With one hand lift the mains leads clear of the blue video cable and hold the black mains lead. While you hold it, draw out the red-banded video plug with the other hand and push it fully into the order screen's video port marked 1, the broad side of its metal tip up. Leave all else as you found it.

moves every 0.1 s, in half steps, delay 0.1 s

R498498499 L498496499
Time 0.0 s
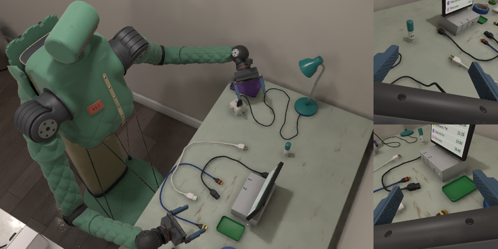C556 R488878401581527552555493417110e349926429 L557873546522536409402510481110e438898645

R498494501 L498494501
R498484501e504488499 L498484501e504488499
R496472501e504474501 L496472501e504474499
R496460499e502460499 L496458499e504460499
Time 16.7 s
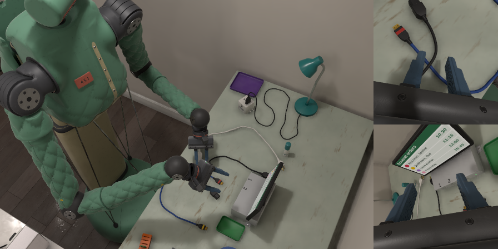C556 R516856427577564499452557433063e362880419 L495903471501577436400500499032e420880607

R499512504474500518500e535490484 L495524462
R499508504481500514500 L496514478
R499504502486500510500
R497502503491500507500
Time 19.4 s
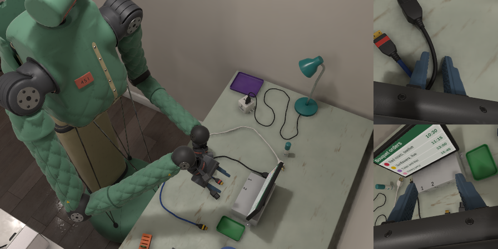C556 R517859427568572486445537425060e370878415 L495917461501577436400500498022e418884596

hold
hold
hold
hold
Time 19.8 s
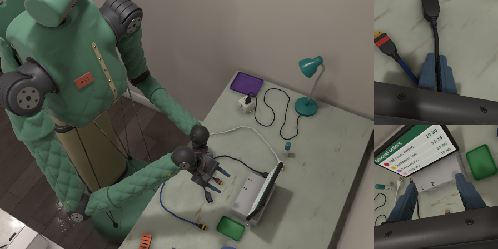C556 R517859427568572486445536425060e370878415 L494917461502576435400500498006e417884596

L502476501e519500501
L506452507500502500500e528500503
L512424513e534500503
L516410518501502502500e538498504
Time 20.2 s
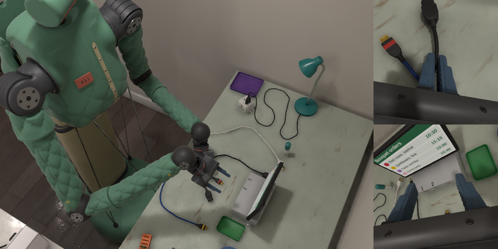C556 R517859427568572486445537425060e370878415 L496911462501576436400500499006e420884597

L524408533500504500500
R497500503500500500497 L533410549500508500500
R494514514494500502500 L538430568500510500500
R491530527490502503500 L544444583500512500500
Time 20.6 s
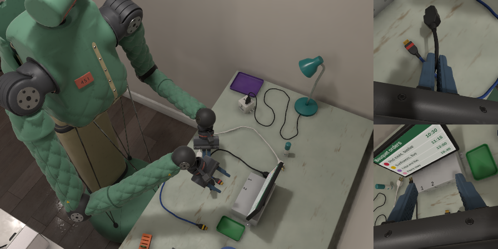C556 R517860428568572486445536425060e370878415 L502893469499577436400500502006e427882601

R485552544485504504496e489512528 L547454593500514500500
R483568557479504506493e488516537 L549458594500514500500
R479580564476504509500e487518541 L554464595500514500500
R481580564476504509495e491516542 L556468588500514500500
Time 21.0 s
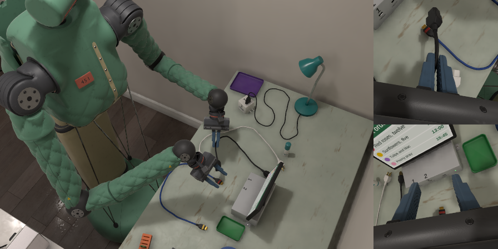C556 R515872438564572475442524422050e367880421 L512885488492577436401500512006e438875616

R479582566477504508500e494514543 L563472584500514500500
R481582564477504508497e498512544 L567476583500514500500
R485582556477504508500e502512543 L562480574500512500500
R490582553481504507500 L555482561502510499500
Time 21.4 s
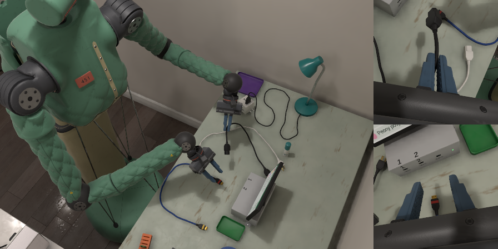C556 R511889451558571461439507421042e365883429 L526880506486576437402500522006e448867628

R497574542489502505500 L537486544502508499500
R503568532 L525490528500506500500
R504552520 L510494514
R501536512 L501496504
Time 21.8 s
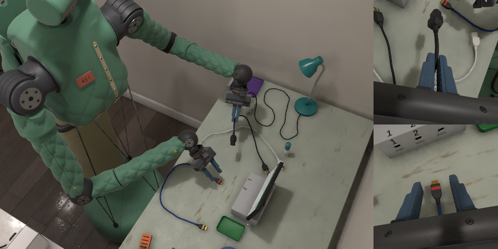C556 R512903459555570455438499422042e366885436 L534878514483577438404500526006e455862633

R500516506
hold
hold
hold
R505510495500500500495 L498496501
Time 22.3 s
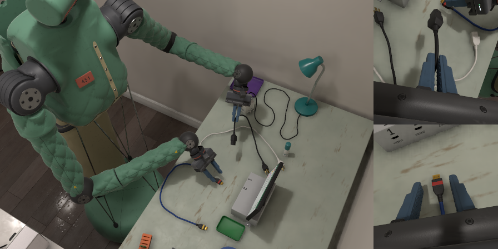C556 R512909460556570456438500422042e366885437 L534878514483577438404500527006e455862633

R508522492499500498492
R508528492
R505526495
R501522498
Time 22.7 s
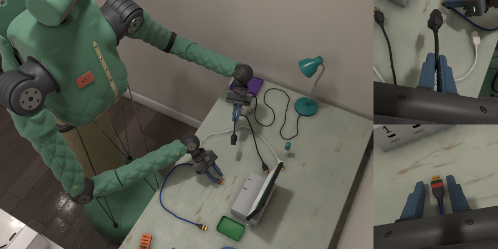C556 R514913459556570456438500422034e366885437 L535878514483577438404500527006e455862633

R498520501
R496510501502498499500
R498502501502498499497
R498496499500500500500
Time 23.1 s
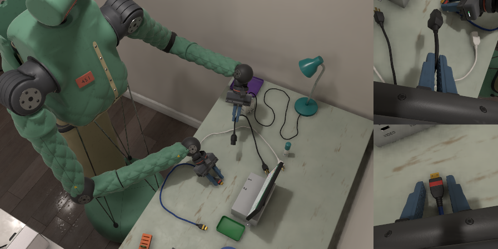C556 R514917459556570456438500421034e366885437 L535878514483577438404500527006e455862633

hold
R498496501500500500469
hold
hold
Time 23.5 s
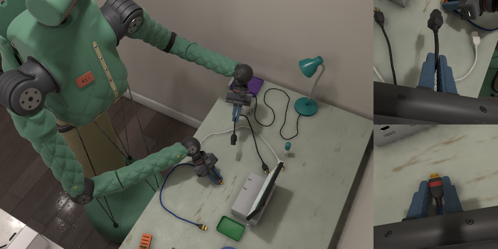C556 R514917459556570456438500421019e366885437 L535878514483577438404500527006e455862633

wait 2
R508486500
R521474500500496500500
R539470506500492500500e542492503
R552476508500490500500
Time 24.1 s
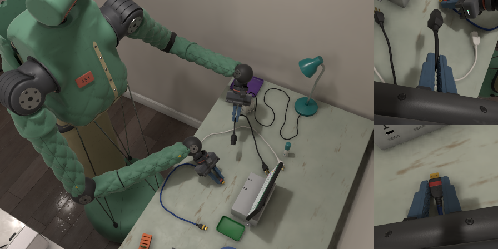C556 R517915459557570457439500421019e368884437 L534878514483577438404500527006e455862633

R563480511500488500500
R565484511500486500500
R559488504500488500500
R551490498502492499500
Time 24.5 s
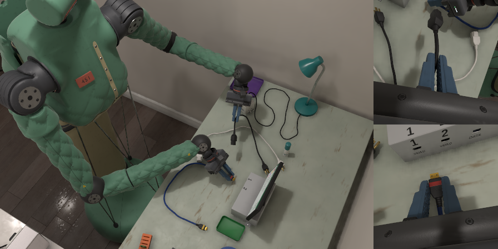C556 R529912461560570461446499416019e379882436 L535878514482577438404500527006e455862633

R537492492
R524494489
R510496493
hold
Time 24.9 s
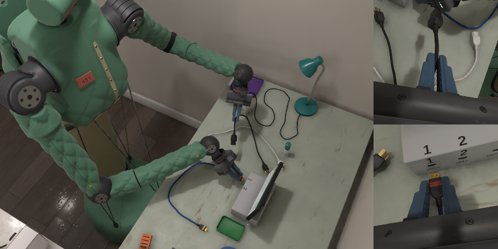C556 R538911459561571464449500414019e386879435 L535878514483577438404500527006e455862633

hold
hold
R503498497499500498500
R511498495498498499500
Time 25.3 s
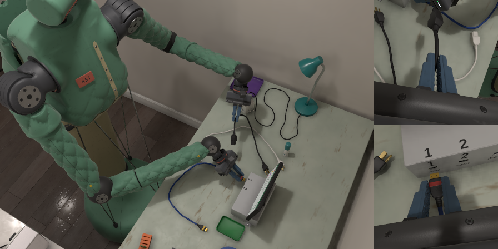C556 R539911459561570464449500414019e387879435 L535878514483577438404500527006e455862633

R510496493
R509496493
R505496495
R505496496
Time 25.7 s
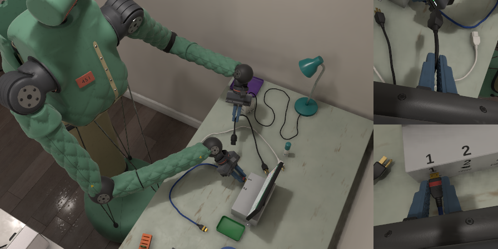C556 R541911458562570464450499414019e389878434 L535878514482577438404500527006e455862633

hold
hold
hold
R505496496
R509496493
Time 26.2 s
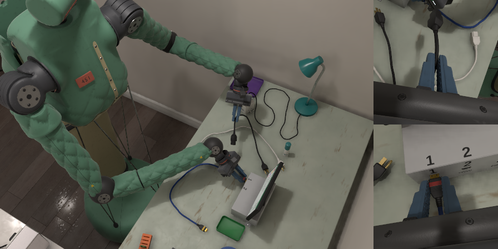C556 R542911458561570464450499414019e389878434 L535878514483577438404500527006e455862633

R510498493
R512498490
R514498490
R516498489
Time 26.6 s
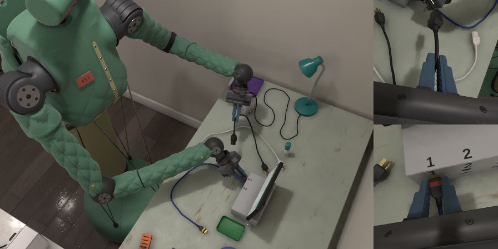C556 R542911457561571464450499414019e390878434 L534878514483577438404500527006e455862633

R512498490
hold
hold
hold
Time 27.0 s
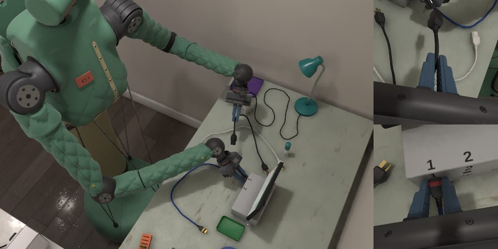C556 R543911457561571464450499414019e391877434 L534878514483577438404500527006e455862633

R505498495
R499496498e498502507
R496496499
R494496500
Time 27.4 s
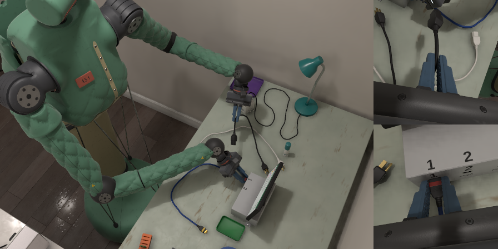C556 R543911457561570464450499414019e391878434 L535878514482577438404499527006e455862633

R492496500
hold
hold
hold
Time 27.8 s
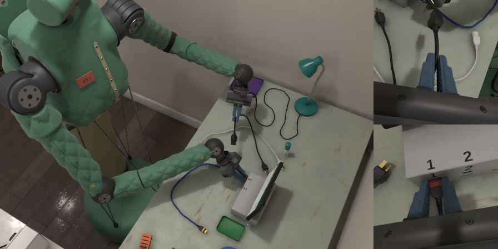C556 R543911457562570464450500413019e390878434 L535878514483577438404500527006e455862633

hold
R498496499500500500500
hold
hold
R496496499
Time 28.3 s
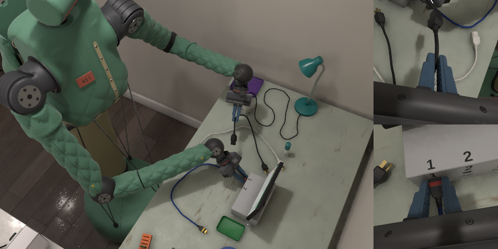C556 R543911457562570464450500413019e390878434 L534878514483577438404500527006e455862634

R498496501
hold
hold
hold
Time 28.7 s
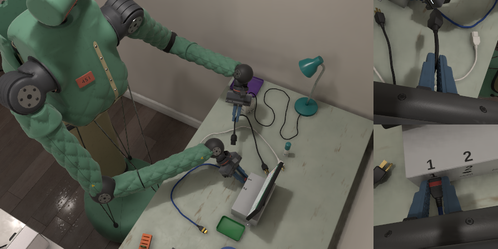C556 R543911457562570464450500413019e390878434 L535878514482577438404500527006e455862633

R498496499500500500519
hold
hold
hold
hold
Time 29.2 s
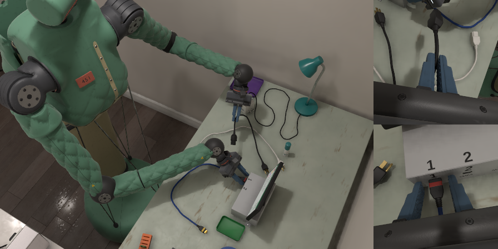C556 R543910457562570464450500413038e390878434 L535878514483577438404500527006e455862633

R492486502
R483464507500500500503
R474446497502500501500 L489498491500498500500
R468438474503500503506 L475502476500496500500
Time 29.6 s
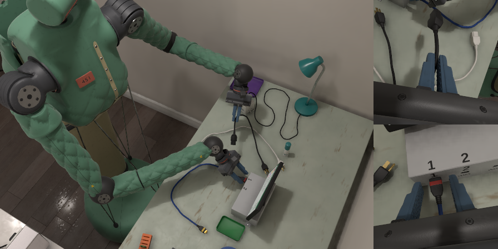C556 R541906457562570464450500413041e389878434 L535878514483577438404500527006e455862633

R465442443504500507500 L457506458499492498500
R462450417506500513506e488490449 L442510442499490498500
R461458405508500514500e487488447 L435512431499488498500
R460460401508502514505 L434516429500488500500
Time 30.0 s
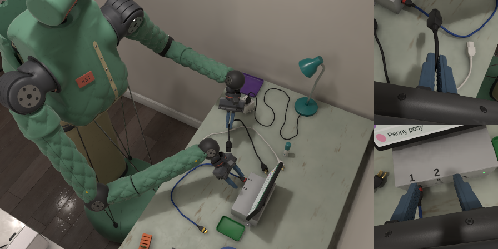C556 R534896445557575467450500413053e385877425 L525880505487577437402500521006e450865630

R464460408508502512500 L438518426500488500500
R468462417506500513500 L440522421500488500500
R474474439505500509500 L446524418500488500500
R481480455504500507500e498490478 L446530413500488500500
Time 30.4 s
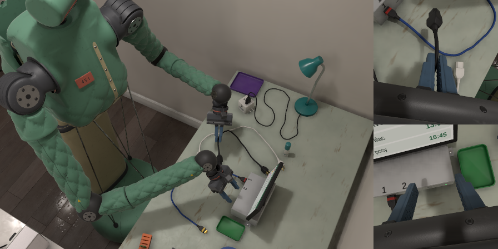C556 R527889429551581470450500414058e381874414 L514884492491577437401500514006e441873621

R487488477 L448534411500488500500
R493492490 L450536412499486498500
L455542421499488498500
L462550438500492500500
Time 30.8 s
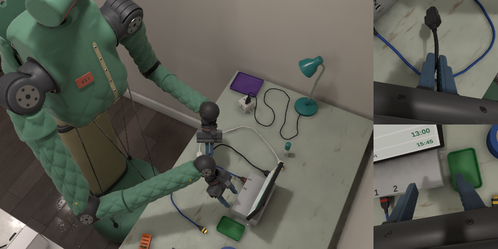C556 R525887422548583472450500414058e379873410 L504891473497577436400500504006e432880606

L469562455498494501500
L477568469
L480570481499498498500e479506485
L484568486e487504489
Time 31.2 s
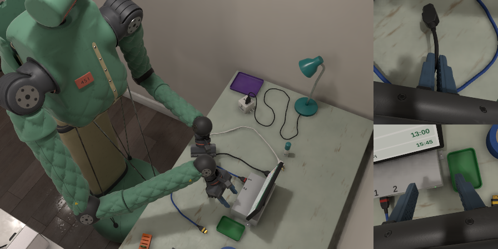C556 R525887422548583472450500414058e380873410 L497904463500576436400500500006e422883598

L485558492500498500500e487502491
L488542493
L493522496
hold
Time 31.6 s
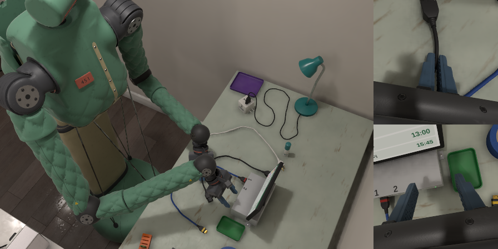C556 R525887422548583472450500414058e380873410 L494917461501577436400500499006e419883597

L498500501
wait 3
L498498501502500499518
hold
hold
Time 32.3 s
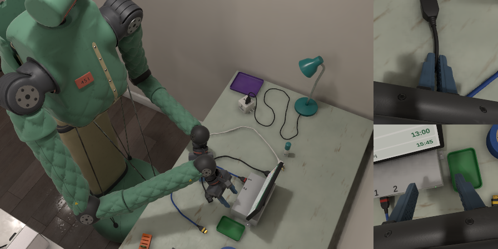C556 R525887422548583472450500414058e380873410 L494918461501577436400500499006e418884597

hold
L496494501
L497480505
L496462509
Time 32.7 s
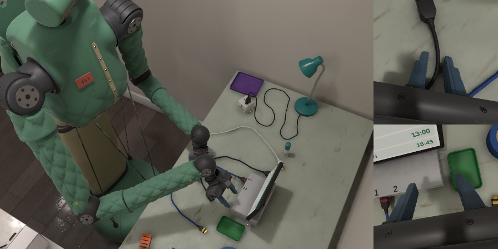C556 R525887422548583472450500414058e380873410 L494917461501577436400500499024e419884597

L496440516
L496426524500500500514e515496517
L499418532e519494522
L498420536500500500523e517492524
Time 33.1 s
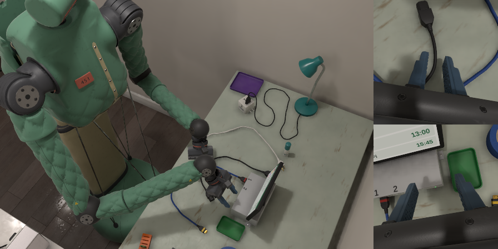C556 R525887422548583472450500414058e380873410 L494907464501577436400500499024e419883599

L497428534
L496440528500500500503
L496456522
L496472516
